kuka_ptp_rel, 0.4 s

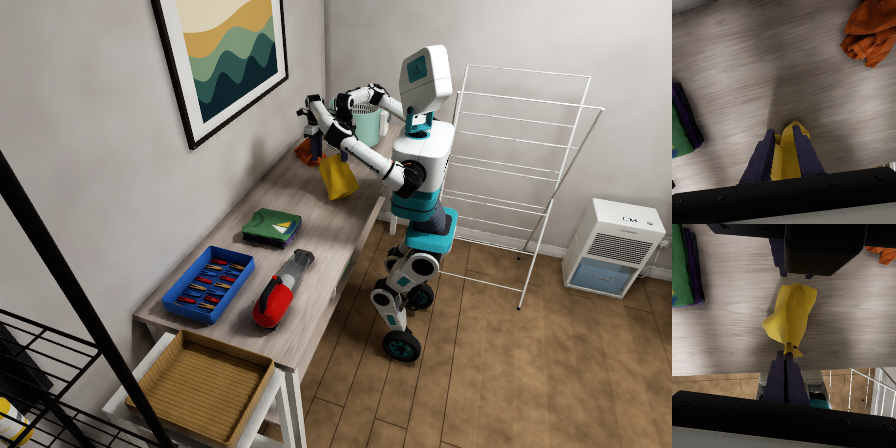R joints 112 7 -81 89 113 -102 96, 373 30 231, -1 0 -100, -18 -98 0, 2. L joints 118 2 -108 60 -56 92 47, 516 5 200, -2 -1 -100, -11 -99 1, 30. Torso joints 334. Base. Camera -154 1512 1111, 28 -73 -62, -93 -36 0

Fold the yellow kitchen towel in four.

R: PTP_REL {A1 0.16, A2 -0.17, A3 0.15, A4 -0.47, A5 0.09, A6 -0.28, A7 -0.19}
R: GRIP(4.2)
L: PTP_REL {A1 -0.36, A2 0.14, A3 -0.16, A4 0.38, A5 -0.24, A6 -0.50, A7 0.11}
